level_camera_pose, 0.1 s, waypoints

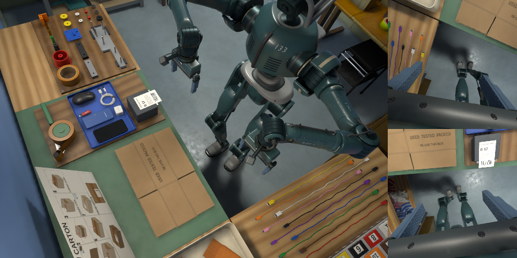R 55 869 698, 0 100 0, -62 0 79, 110. L 309 924 409, 0 100 0, -62 0 79, 110. Base. Camera 1268, 9 87 49, 99 -11 0
R514717425500600500438500579110 L577731352500600500438500579110 B500500500

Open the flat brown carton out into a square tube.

B507516489
